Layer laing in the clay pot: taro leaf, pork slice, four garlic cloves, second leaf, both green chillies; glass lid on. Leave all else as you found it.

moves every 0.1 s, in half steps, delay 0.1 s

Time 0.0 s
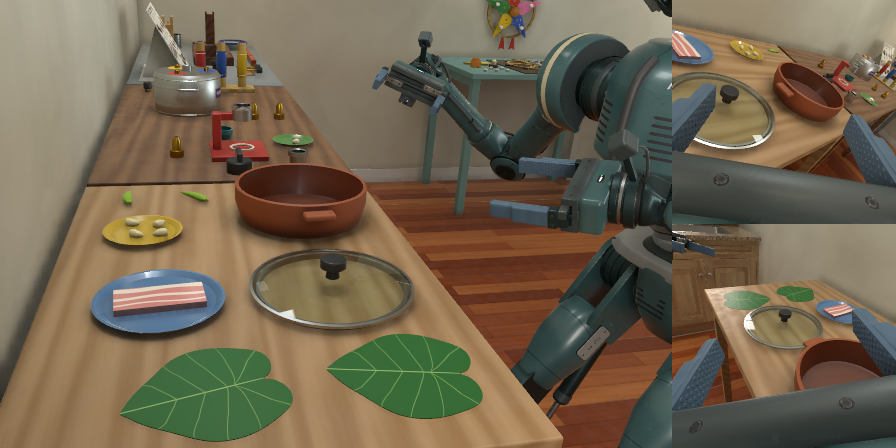C522 R536557557470511405409468525110e610599610 L559562452416510554551477583110e657609405

hold
R500494500 L500494500
R500480500e500482500 L500480500e498482500
R500462500e500464500 L500462500e500464500
R500452500e500452500 L500452500e500452500
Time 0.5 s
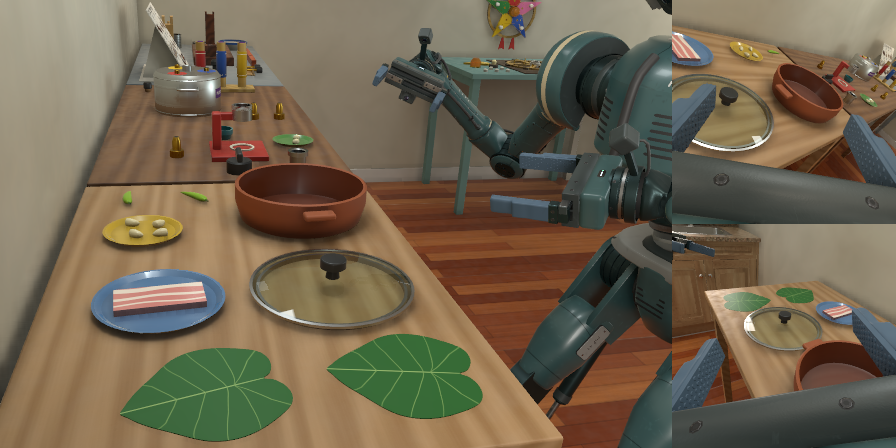C522 R535554557470511405409468525110e609598610 L559559452416510554551477583110e656608405

R500454500e500454500 L500454500e500454500
R500462500e504458498 L500462500e504456502
R500476500e504472498 L500476500e506472502
hold
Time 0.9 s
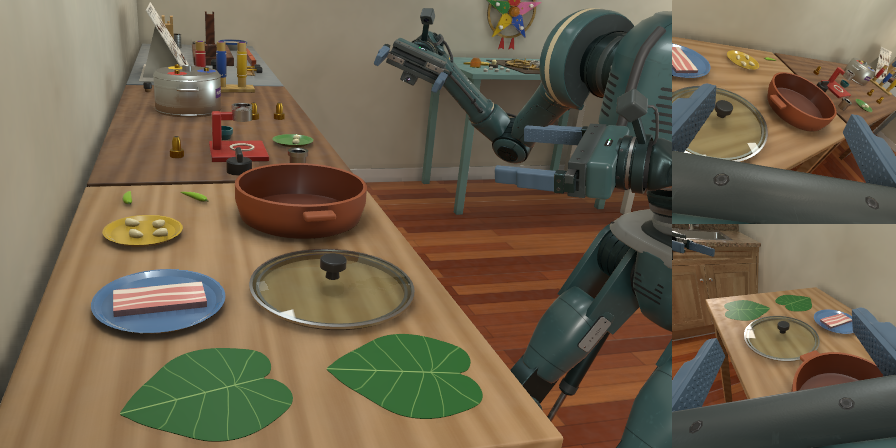C522 R536545557470511405409468525110e609588610 L559550452416510554551477583110e656598405

hold
hold
hold
hold
R500500500 L500500500 B501498499
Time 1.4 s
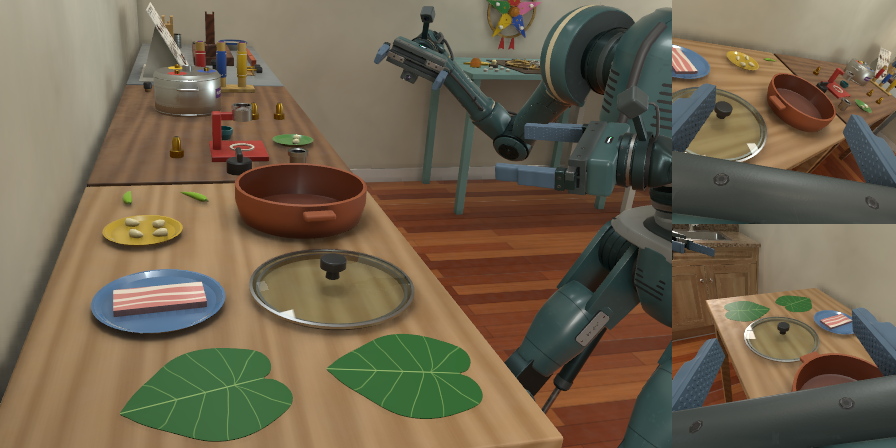C522 R536545557470511405409468525110e610587610 L559550452416510554551477583110e657597405

B505494498
B510488495
B516482492
B520476490
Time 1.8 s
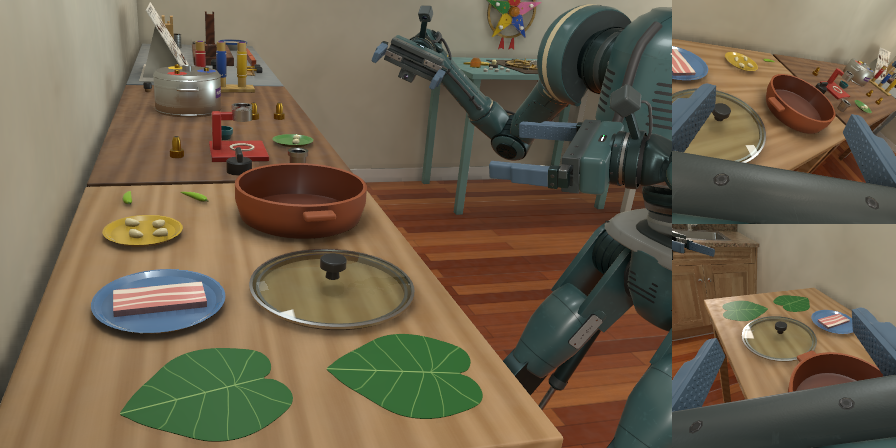C522 R534545559469511406409468526110e608587612 L556550454417510554551477583110e654597407

B524472488
B527468487
B530465485
B531463485
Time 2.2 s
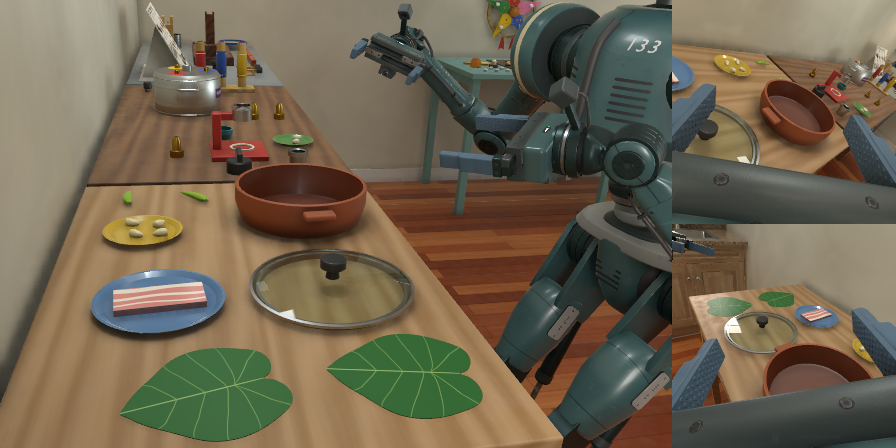C522 R522545570466511407410468529110e599587620 L541550464419510557554477581110e638597414

B531462484
B531462484
B530463485
B529466486
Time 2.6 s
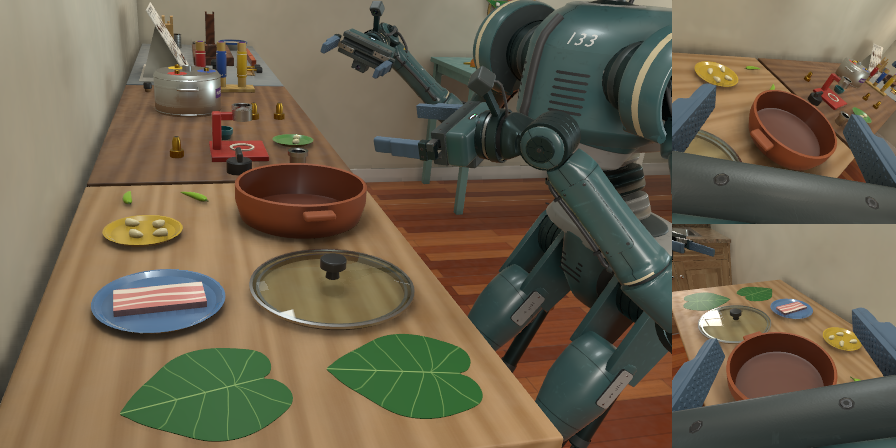C522 R508545586462511408411468533110e586587632 L522550479421510561558477578110e616597424

B526470487
B522474489
B517479491
B513484493
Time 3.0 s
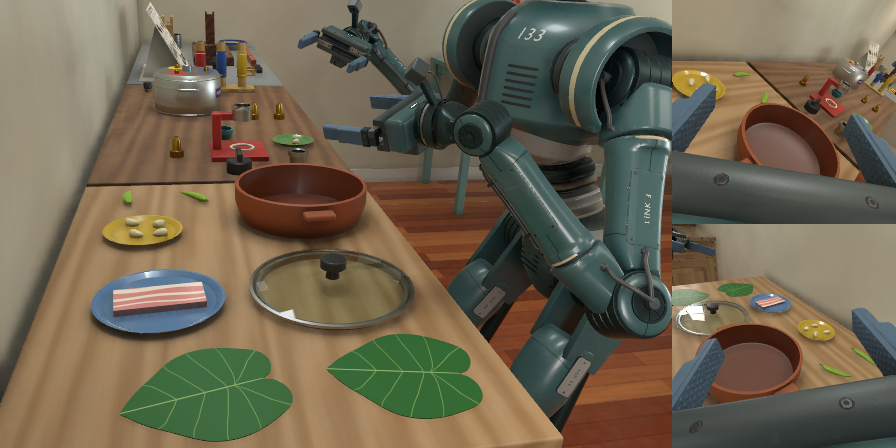C522 R496545599458511410413468536110e576587643 L506550492424510564560477576110e598597434

B508490496
hold
hold
B500500500
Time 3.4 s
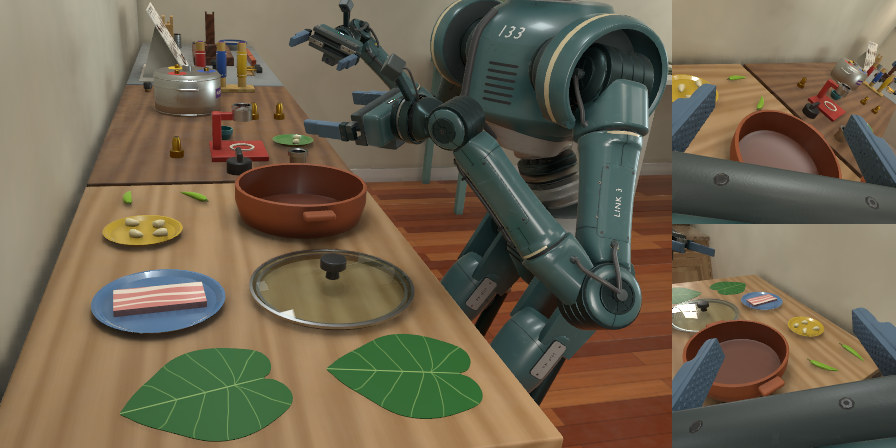C522 R492545605457511410413468537110e573587647 L500550498424510565561477575110e591597438

E510499
E535496
E568493
E595490
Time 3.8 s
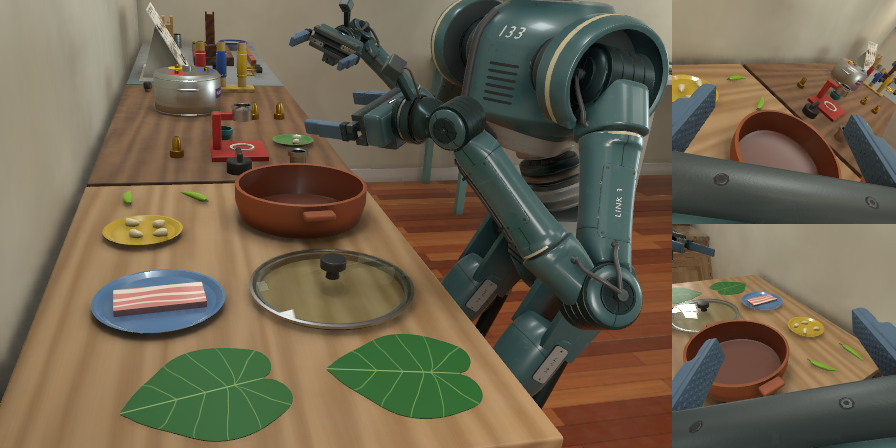C522 R492545605457511410413468537110e573587647 L501550497424510565561477575110e592597438

E605490
E593491
E563494
hold
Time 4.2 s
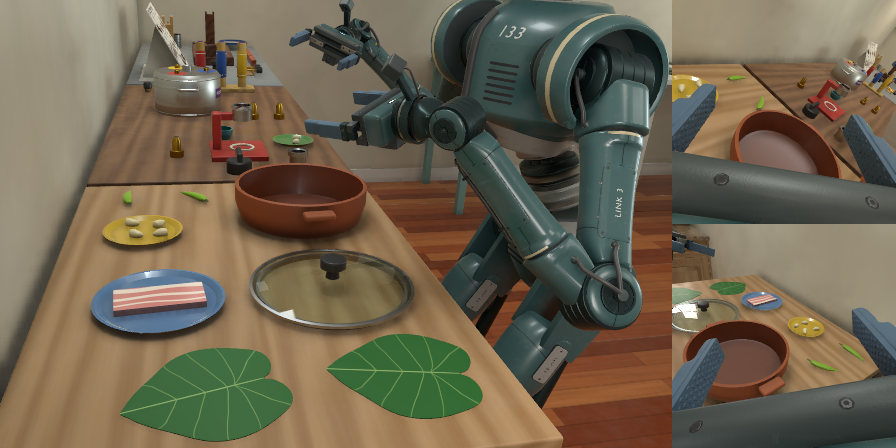C522 R492545604457511410413468537110e573587647 L501550497424510565561477575110e592597438

hold
hold
hold
hold
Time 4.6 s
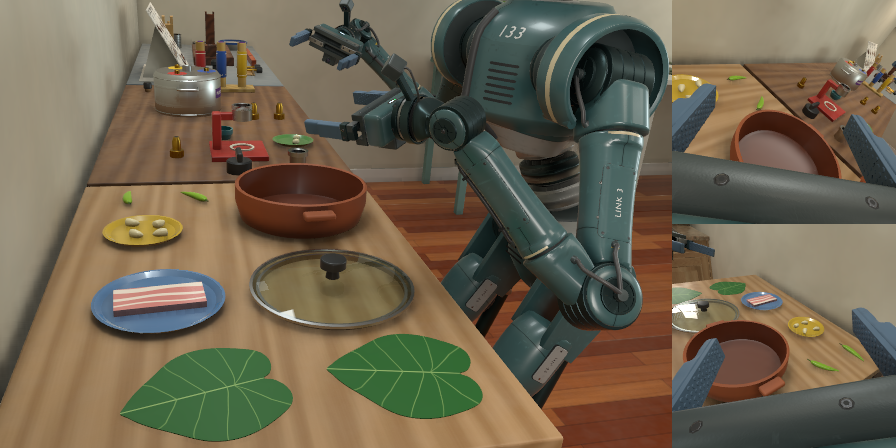C522 R492545604457511410413468537110e573587647 L501550497424510565561477575110e592597438

hold
R478512485502504496460 L500514474497496497460
R457524467504508491460 L500528446495490491460
R437536448506514485460 L501542418492482488460
R425542441508518481460 L502546404491478485460
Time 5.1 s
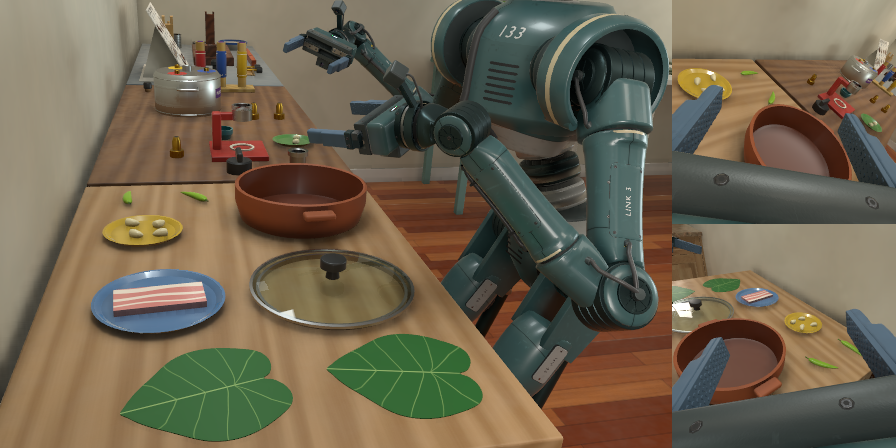C522 R486548600455515412413471540096e571586648 L501554490422514561557476579096e595595436

R417546438508522480460 L510550396488474482460
R415548439510524476460 L516552396487472479460
R415548437511526474460 L521552401488470478500
R417548438511526474464 L524550404488470478500
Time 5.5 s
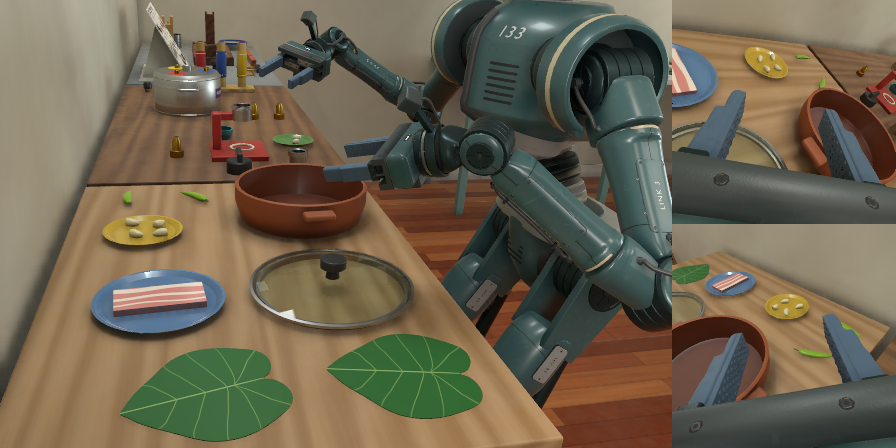C522 R469558587445528421416481551060e563579653 L503564469415529544538477590060e609591431

R418548441511526474500e411448507 L526548409487470479500
R421548444511526474500e404482476 L528546414487472479500
R419548443511526474500e400514444 L532546416487472479500
R418548441509526473500 L537546416485470479500
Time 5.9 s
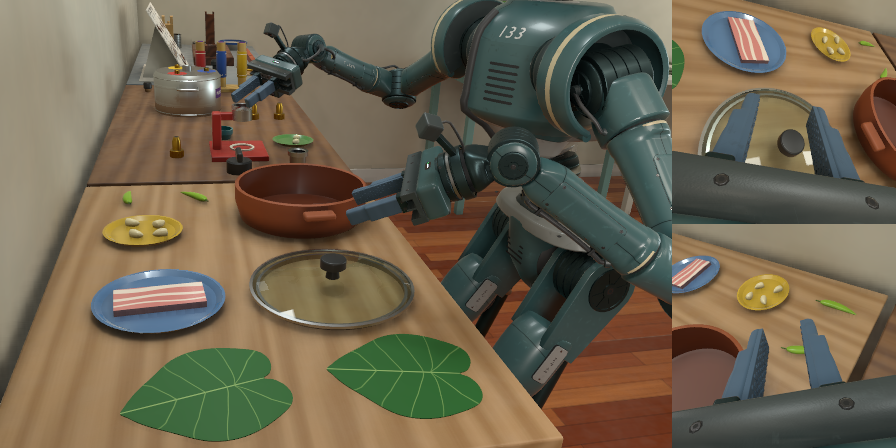C522 R453569575439545434424491564029e545569654 L509574450414545522515481597042e620588430

R417546438510524476500 L540548417485470479500
R419546439509522478500 L543550420488470478500
R428540443508518481500 L550552421488470478500
R442534452505514487500 L556554421487472479500
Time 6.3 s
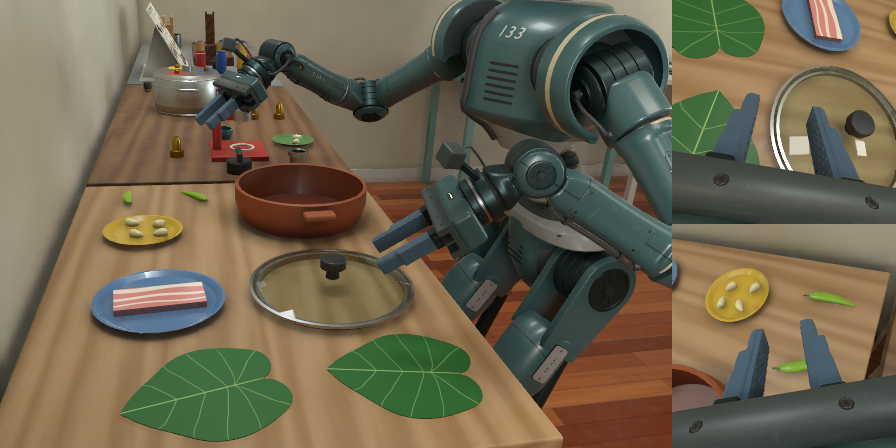C522 R437579563439559447434499575029e526574637 L518585433420559499492490599042e628586432

R464520472503510493500 L556550432488476482500
L550544445491480485500
R498500499 L531528467495488491500
L512510487
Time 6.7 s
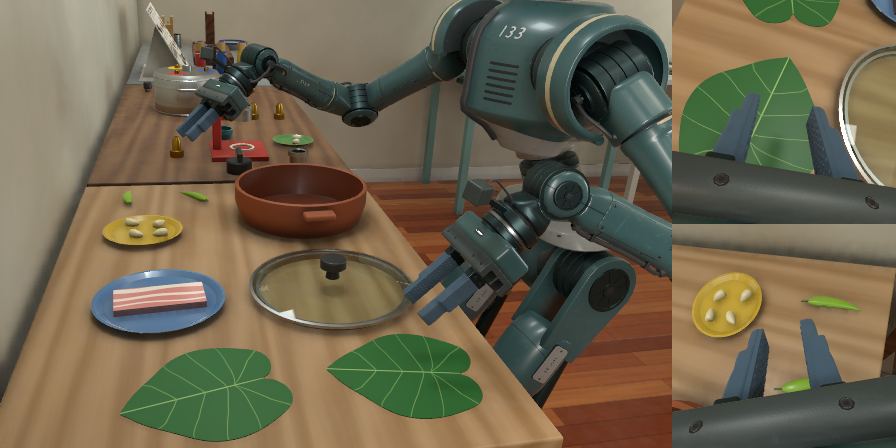C522 R430582558439563452438500579029e519575627 L529594420429568482475499597042e636585438

hold
hold
hold
L500500500
L495514496
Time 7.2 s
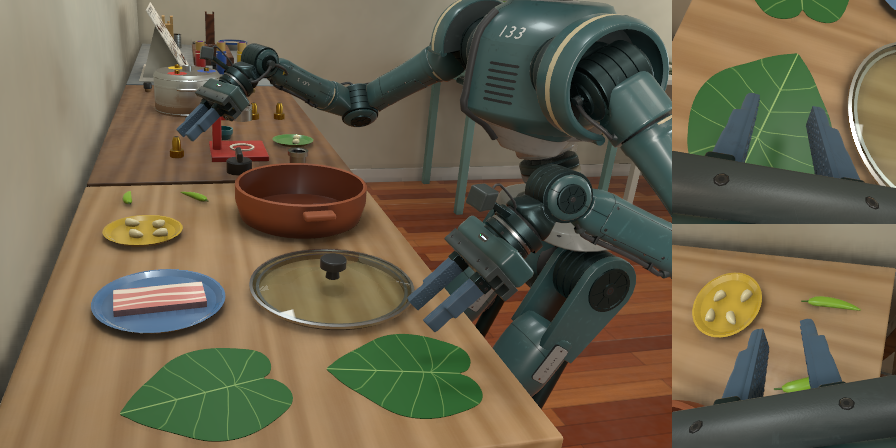C522 R430582558439562452438500579029e519575627 L529595419429568481474500597042e637585438

L482542486
L473564481
L477570482
L487560488
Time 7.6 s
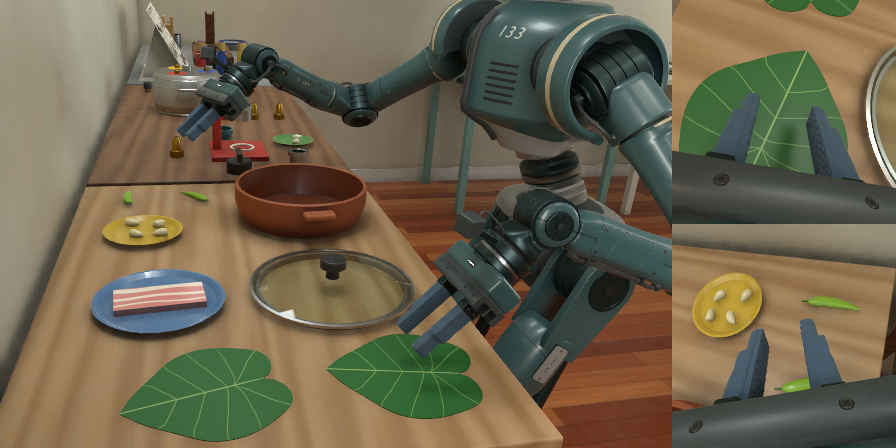C522 R430582558439562452438500579029e519575627 L525604416429568481474500597042e635587439

L496542494
L500524500
L502510501
hold
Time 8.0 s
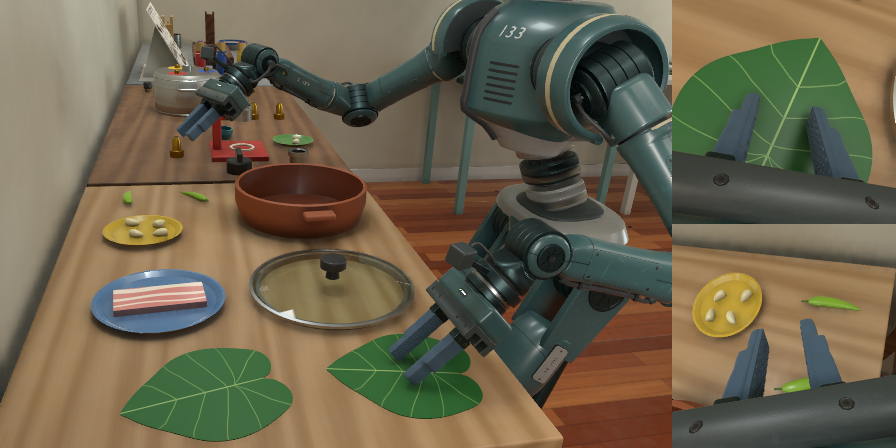C522 R431582558439562452438500579029e519575627 L524611415429568481474500597042e635589442

hold
L500508500501500498491
L500510500
L500512500
L500512500501498498491
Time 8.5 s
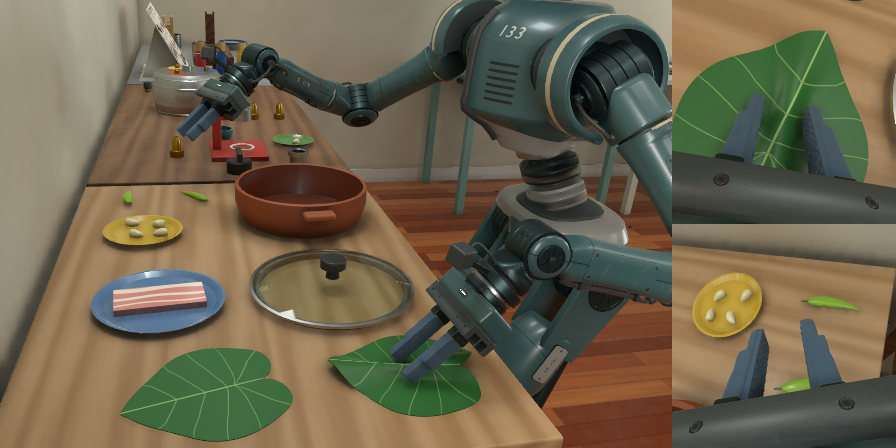C522 R431582558439562452438500579029e519575627 L524611415428567481475500597034e635589442

hold
L500512500502500496491
hold
L503512499502500496492
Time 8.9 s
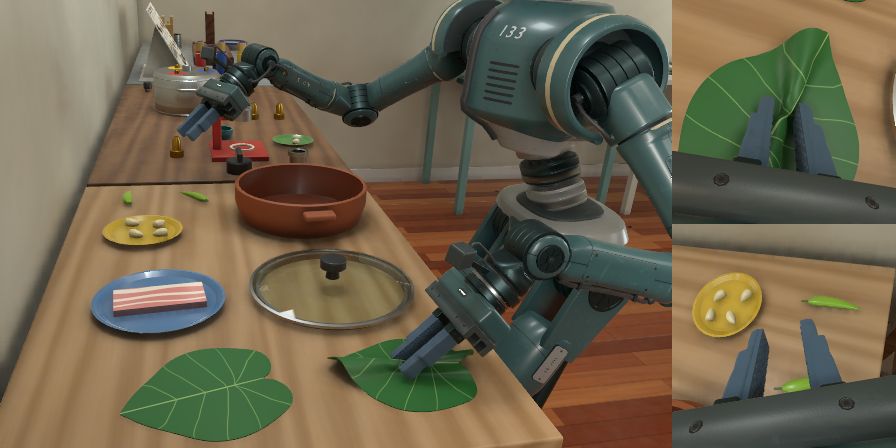C522 R431582558439562452438500579029e519575627 L524611415428567481474501597019e635589442

hold
L502512501502500496495
hold
L502512501502500496497
